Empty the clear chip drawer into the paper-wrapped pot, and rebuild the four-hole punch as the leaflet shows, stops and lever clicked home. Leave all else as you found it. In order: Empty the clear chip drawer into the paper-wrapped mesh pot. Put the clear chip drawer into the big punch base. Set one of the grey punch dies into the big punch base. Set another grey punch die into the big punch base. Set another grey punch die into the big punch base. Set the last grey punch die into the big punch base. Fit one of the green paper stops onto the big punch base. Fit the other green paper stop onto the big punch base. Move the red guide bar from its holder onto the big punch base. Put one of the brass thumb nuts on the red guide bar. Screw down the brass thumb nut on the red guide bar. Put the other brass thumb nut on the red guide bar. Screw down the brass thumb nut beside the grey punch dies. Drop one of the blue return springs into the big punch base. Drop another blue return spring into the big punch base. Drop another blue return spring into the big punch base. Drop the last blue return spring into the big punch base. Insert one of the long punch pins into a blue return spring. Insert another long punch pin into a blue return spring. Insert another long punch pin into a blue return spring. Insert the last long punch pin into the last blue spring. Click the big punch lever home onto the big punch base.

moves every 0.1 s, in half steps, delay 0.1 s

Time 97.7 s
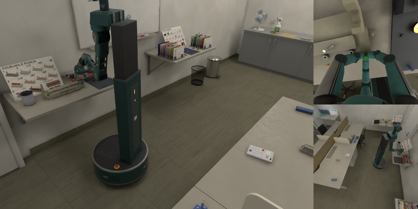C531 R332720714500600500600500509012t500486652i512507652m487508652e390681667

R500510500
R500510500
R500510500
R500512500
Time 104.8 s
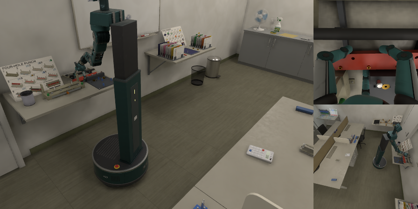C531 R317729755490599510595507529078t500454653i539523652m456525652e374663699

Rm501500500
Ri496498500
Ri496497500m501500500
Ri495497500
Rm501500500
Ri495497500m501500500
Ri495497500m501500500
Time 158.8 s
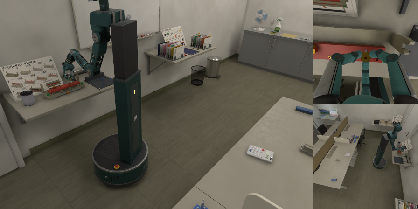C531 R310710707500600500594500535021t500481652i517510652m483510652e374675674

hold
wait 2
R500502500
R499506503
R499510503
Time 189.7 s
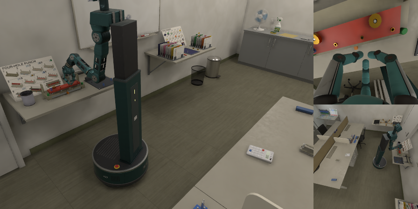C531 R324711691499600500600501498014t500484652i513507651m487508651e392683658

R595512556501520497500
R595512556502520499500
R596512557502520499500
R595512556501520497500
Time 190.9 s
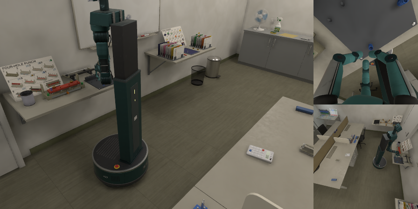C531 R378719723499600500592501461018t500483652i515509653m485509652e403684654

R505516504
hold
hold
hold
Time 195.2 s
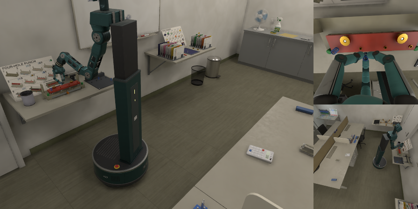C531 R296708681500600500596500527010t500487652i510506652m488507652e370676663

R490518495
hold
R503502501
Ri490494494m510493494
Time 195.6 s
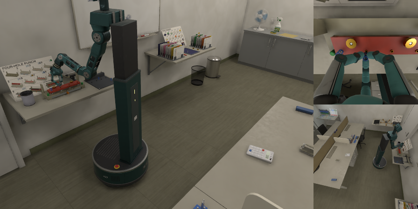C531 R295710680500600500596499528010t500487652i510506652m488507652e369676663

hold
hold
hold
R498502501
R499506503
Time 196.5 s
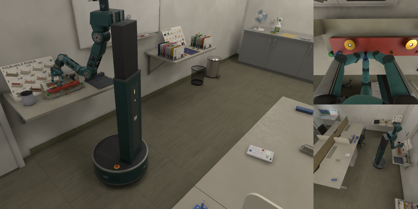C531 R295712681500600500596500528010t500487652i511506652m488507652e370676663

R500510500m510493494
R499510498m510493494
R500508500m509493494
R500504500m509493494
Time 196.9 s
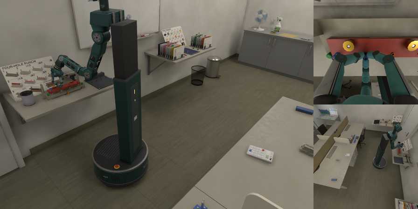C531 R295714681500600500596500528010t500487652i511506652m488507652e370676663

Ri490493494m509493494
R500502500m509493495
Ri490493494m509493495
Ri490493494m509493494
Rt500506497i493495496m507495496
Rt500502499i497498499m502498499
Rt500499500i501500500m499500500
Rt500499500i501501500
Rt500498500i502501500m499501500
Rt500498500i502501500m498501500
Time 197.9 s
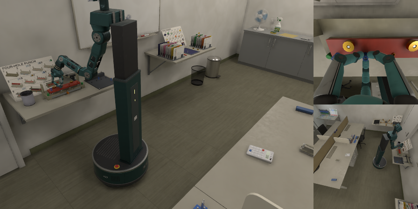C531 R295714681500600500596500528013t500485652i512507653m487508652e370676663

Rt500497500i503502500m497502500
Rm498501500
Ri503502500m498501500
Rt500499500
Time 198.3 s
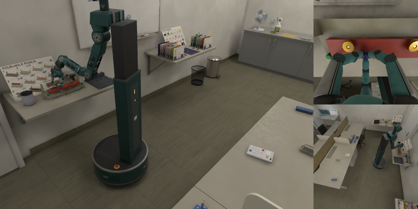C531 R295714681500600500596500528019t500482652i515509653m484509652e370676663

R500496500
R504478502
R511460510t500499501
R537462528500506500500
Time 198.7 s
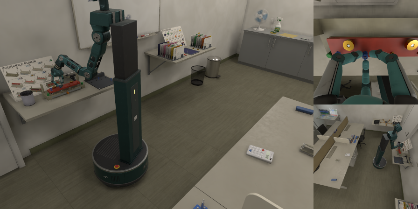C531 R296710682500600500596500528021t500481652i516510653m484509652e370676663

R566478551500514500500
R586496564500518500500
R592506569500520500500
R594510568500520500500
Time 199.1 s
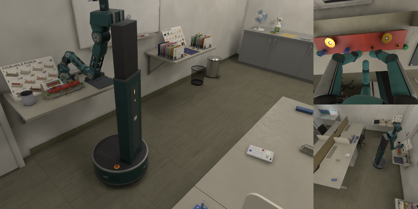C531 R311708693500600500599500517022t500481653i517510653m484509652e379679665

R595512570500520500500t500502500i499499500m501499501
R595512570499518498500t500504499i495497498m504498499
R593512571501518497500t500501500i499499500m501499500
R593510571501520497500
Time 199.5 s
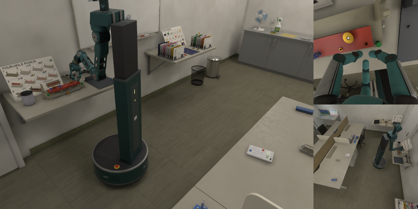C531 R330710708499600500600501503016t500483652i514508652m486508652e389681665

R593510571502520499500t500499500
R593510571502520499500
R594512568502520499500
R595512570499520498500
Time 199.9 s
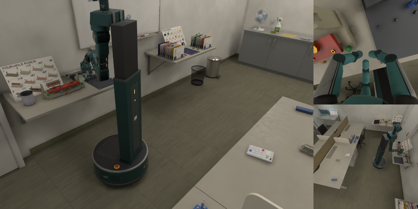C531 R352713724499600500599501487018t500482652i515509653m485509652e395682667

R593512571499518498500
R594510573502518499500
R595510570502520499500
R593510571502520499500
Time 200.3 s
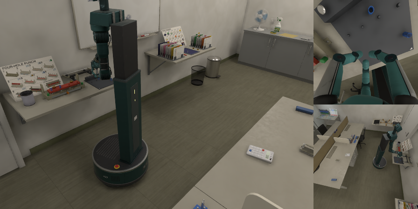C531 R371715739499600500596501474018t500482652i515509653m485509652e399681672

R592510569501520497500
R591510568501518497500
R584512565502516499500
R560522545502512499500
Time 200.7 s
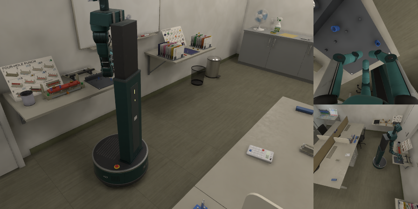C531 R389718752499600500592501462018t500482652i515509653m485509652e404678681

R532528524502508499500
R509522506
R501510502
hold
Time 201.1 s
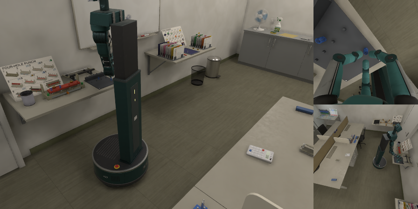C531 R392721754500600500592500460018t500482652i515509653m485509652e405678682

hold
hold
hold
hold
R500514500
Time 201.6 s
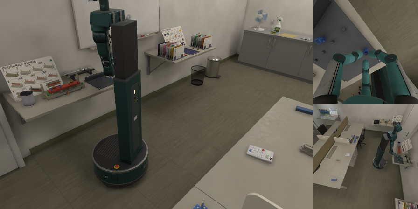C531 R392721754500600501592500460018t500482652i515509653m485509652e405678682

R500526500
R502532499
R500528500
R500518500
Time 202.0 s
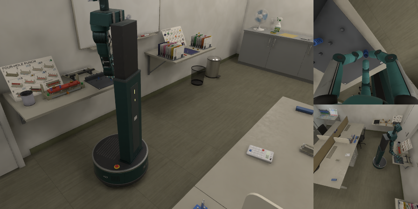C531 R392726754500600500592500460018t500482652i515509653m485509652e405678681

R500506500500500500500
hold
Rt500503500i497498500m502499500
Rt500505500i495497500m504498500
hold
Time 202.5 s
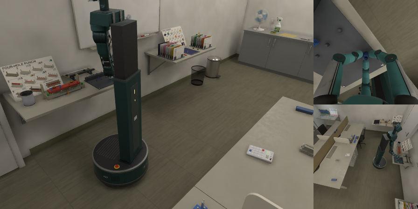C531 R392728754500600500592500460016t500484652i514508653m486508652e405678681

Rt500505500i495497500m504498500
Rt500502499i497498498m502499499
Rt500505497i493496495m507496496
Rt500508495i489494492m511494493
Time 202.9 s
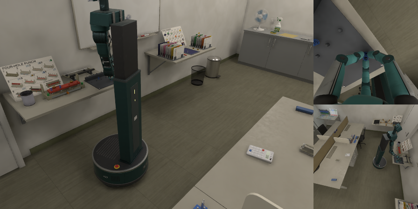C531 R392728754500600500592500460011t500486653i512507653m487507653e405678681

Ri489494493
R497498499
R489486490500496500500i490494495
R476474477500492500500
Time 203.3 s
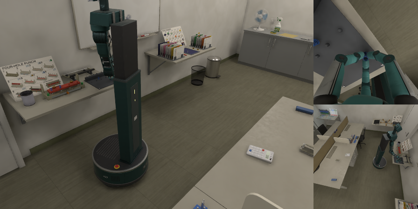C531 R391728754500600500592500460010t500487652i511506652m488507652e405678681

R453472459500488500500
R435476442500484500500
R424480432500482500500
R421480429498480501500
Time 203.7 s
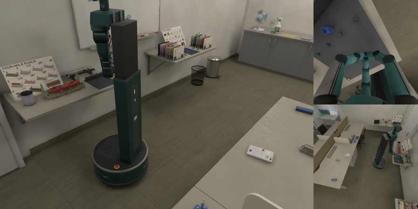C531 R381722745500600501595500469010t500487652i511506652m488507652e401681674

R418480427498478501500
R419480429498478501500
R419480429498480501500
R419480429498480501500
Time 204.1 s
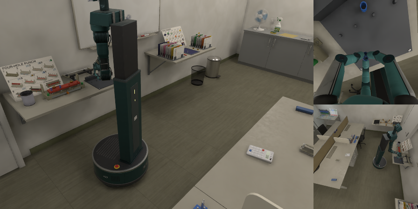C531 R365718730500600500599500484010t500487652i511506652m488507652e398682666

R420482430500478500500
R418482431500478500500
R416480435498480501500
R411480438498480501500
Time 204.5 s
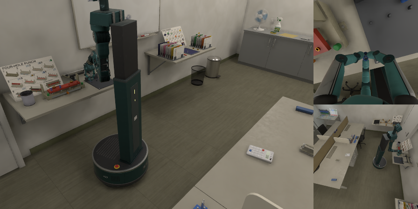C531 R346714714501600500600499500010t500487652i511506652m488507652e395683663

R410480444499478503500
R406480446499478503500
R404480450498480501500
R403480455498480501500
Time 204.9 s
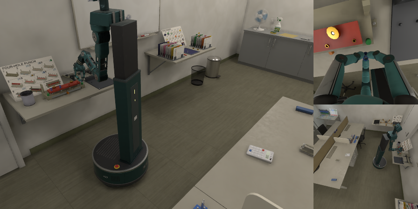C531 R329710704500600501599500513010t500487652i511506652m488507652e387681665

R405482459498480501500
R414488462500482500500
R442504473501488502500
R473518487499494503500
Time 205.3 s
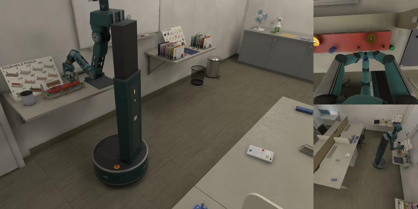C531 R311707696501600500596499526010t500487652i511506652m488507652e377678667

R491518496
R498508501
R500502500
hold
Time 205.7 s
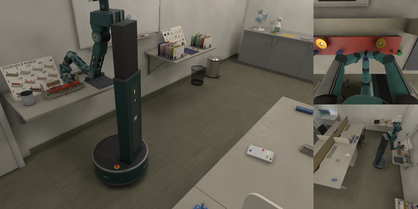C531 R309710695500600500596500528010t500487652i511506652m488507652e377678667

hold
hold
hold
R501502502
R501506502
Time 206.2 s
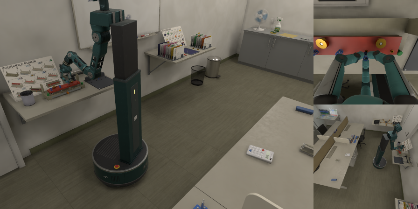C531 R309710695500600500596500528010t500487652i511506652m488507652e377678667

R501510502
R499510503
R499510503
R500510500
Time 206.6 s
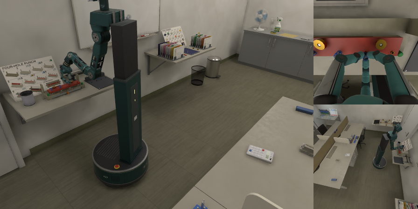C531 R309712695500600500596500528010t500487652i511506652m488507652e378678667

R502510499
R500510500
R500508500
hold
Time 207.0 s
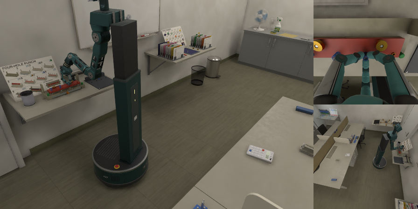C531 R309714695500600500596500528010t500487652i511506652m488507652e378678666

hold
Rt500506497i492495496m507496496
Rt500502499i497498499m502498499
Rt500499500i501500500m499500500
Rt500499500i501501500
Rt500498500i502501500m499501500
Rt500498500i502501500m498501500
Rt500497500i503502500m497502500
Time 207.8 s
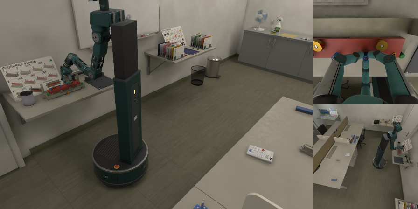C531 R309714695500600500596500528014t500484652i513508653m486508652e378679666

Ri503502500
Rt500498500
hold
R500496500t500499500
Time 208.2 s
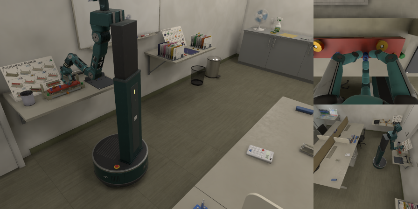C531 R309714695500600500596500528020t500482652i516509653m484509652e378679666

R502478503
R511460510
R539464527
R568482547
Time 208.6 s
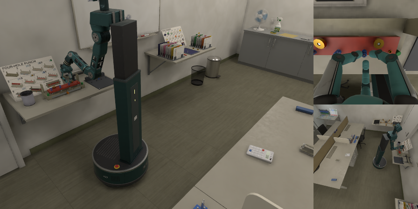C531 R314708699499600500596500528021t500481652i516509653m484509652e378678668

R586500561499502498500
R588510567
R584516572502504499500
R581516579t500501500i499500500m501500500
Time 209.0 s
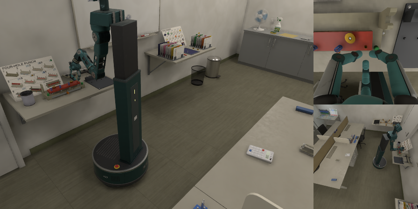C531 R329710711499600500597501526021t500481652i516509653m484509652e386680670

R575516585t500503499i496497498m503498499
R569516593499502498500t500501500i499500500m501500500
R561516599499504498500t500502499i496498498m503499499
R554514603t500499501i501501501m499501501
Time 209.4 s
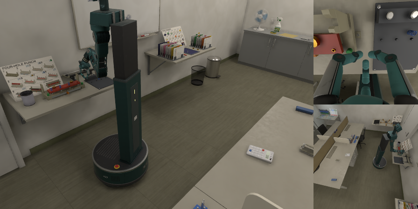C531 R344713729500600499597501524017t500483652i514508652m485508652e389678679

R551514605502504499500
R551514603
R549516599
R546516591502502499500
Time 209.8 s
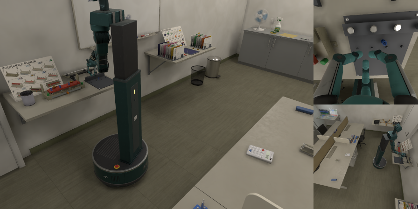C531 R355717753500600499597500522019t500482653i515509653m485509652e390671693

R532524565
R517530534
R505524511
hold
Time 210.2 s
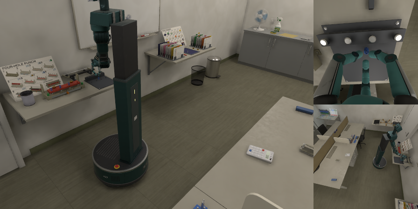C531 R359721760500600500598500522019t500482653i515509653m485509652e391667700

hold
hold
hold
hold
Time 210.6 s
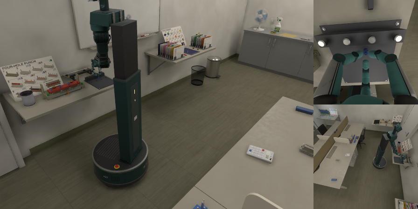C531 R359721760500600500598500522019t500482653i515509653m485509652e391667699

hold
R502514499
R503526498
R503532498
R502528499
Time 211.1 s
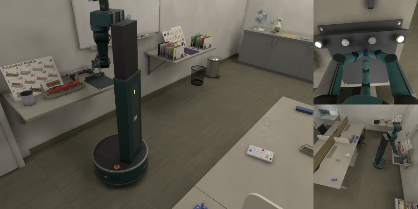C531 R359725759500600500598500522019t500482653i515509653m485509652e392668699

R500518500
hold
hold
Rt500503500i497499500m502499500
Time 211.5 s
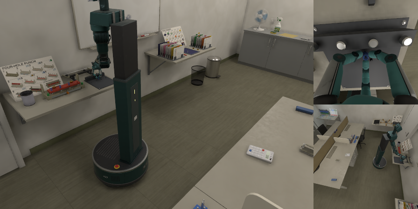C531 R359728759500600500598500522018t500482653i515509653m485509653e392668699

Rt500505500i496497500m504498500
Rt500505500m504497500
Rt500505500i495497500m505497500
Rt500502499i497498499m502499499
Rt500505497i493496496m506496496
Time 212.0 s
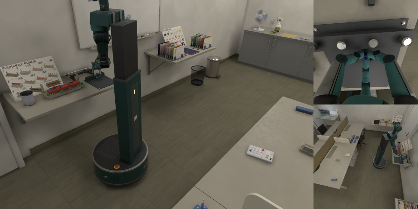C531 R359728759500600500598500522012t500486653i512507654m487507653e392668699

Rt500508495i489494493m511494493
Rt500509495i489494493m511493493
R499498498
R498482497
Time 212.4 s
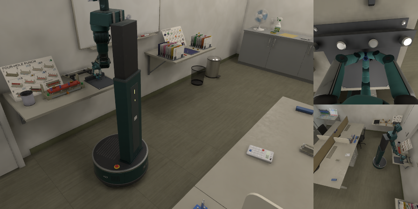C531 R359728759500600500598500522010t500487652i511506652m488507652e392668699

R492462491
R477450472
R463448450500498500500
R450458430
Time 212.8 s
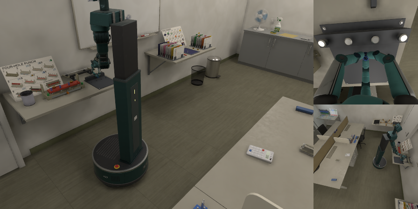C531 R355719754500600500597500522010t500487652i511506652m488507652e390670695

R443466422500498500500
R440476417498496501500
R440478417
R439480416498496501500
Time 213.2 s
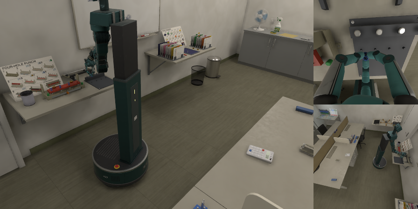C531 R343713738500600500597500524010t500487652i511506652m488507652e387675685

R439480416
R436480415500496500500
R437480417
R441482419498496501500
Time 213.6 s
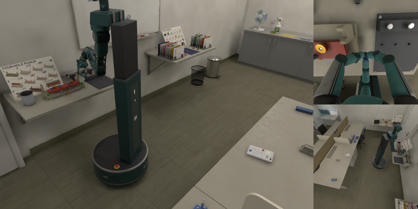C531 R330709720500600501596500527010t500487652i511506652m488507652e384677676

R446488427
R464504452
R482518476
R496518493500500500500
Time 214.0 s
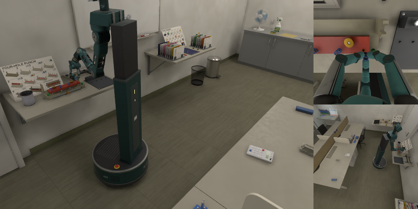C531 R323708710500600500596500528010t500487652i511506652m488507652e382678672

R499510498
hold
hold
hold
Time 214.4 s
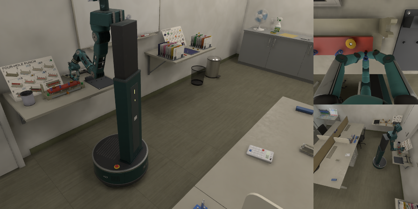C531 R322710709500600500596500528010t500487652i511506652m488507652e382679671

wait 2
R500502500
R499506503
R499508503
R499508503
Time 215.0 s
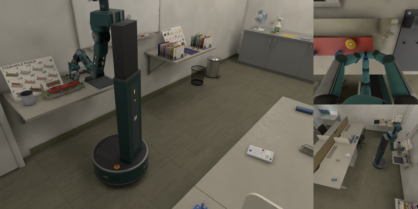C531 R322711710500600500596500528010t500487652i511506652m488507652e383679671

R500510500
R500510500
R500510500
R500510500
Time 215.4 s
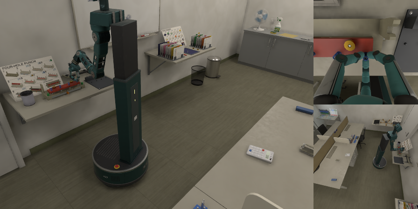C531 R322713710500600500596500528010t500487652i511506652m488507652e383679671

R500508500
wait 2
Rt500504498i495497497m505497497
Rt500501500i499500500m501500500
Rt500499500i501500500m499500500
Rt500498500i501501500m499501500
Rt500498500i502501500m498501500
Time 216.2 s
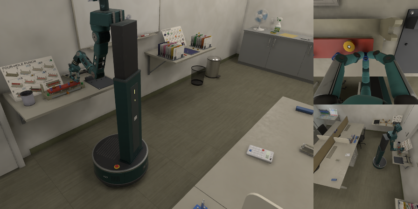C531 R322714710500600500596500528012t500486652i512507653m487508652e383679671

Rt500497500i502501500m498501500
Rt500497500i503502500m497502500
Ri503502500m498501500
R500500500t500498500
